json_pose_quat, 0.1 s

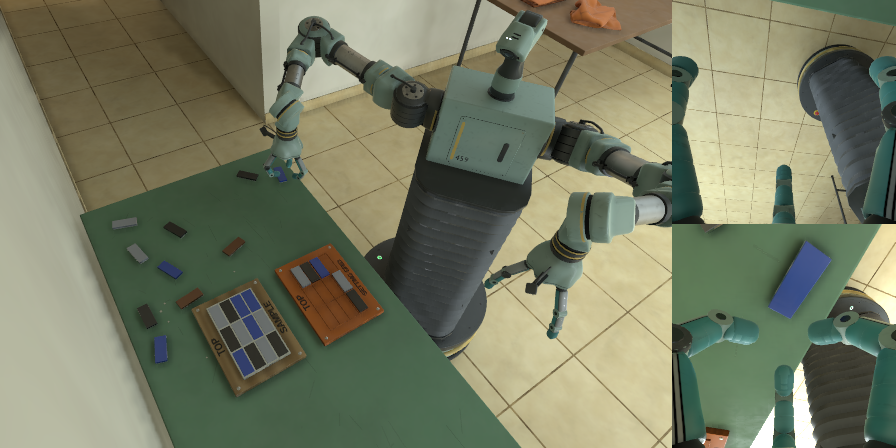R 155 -530 842, 0 0 -100, -65 76 0, 44, tips 0 -31 133, 26 15 133, -26 15 133. L 533 129 1077, 0 0 -100, 0 -100 0, 142, tips 0 82 147, 71 -41 147, -71 -41 147. Base. Camera 1123 -160 1830, -64 -13 -76, -29 95 8
{"right": {"position": [0.155, -0.530, 0.842], "rotation": [0.000, -0.346, 0.938, 0.002], "gripper": 0.044, "thumb": [0.000, -0.031, 0.133], "index": [0.026, 0.015, 0.133], "middle": [-0.026, 0.015, 0.133]}, "left": {"position": [0.533, 0.129, 1.077], "rotation": [0.000, 1.000, 0.000, 0.000], "gripper": 0.142, "thumb": [0.000, 0.082, 0.147], "index": [0.071, -0.041, 0.147], "middle": [-0.071, -0.041, 0.147]}, "base": [0.000, 0.000, 0.000]}

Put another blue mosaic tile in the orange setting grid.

{"right": {"position": [0.131, -0.552, 0.832], "rotation": [0.000, -0.337, 0.941, 0.002], "gripper": 0.045, "middle": [-0.026, 0.016, 0.133]}}
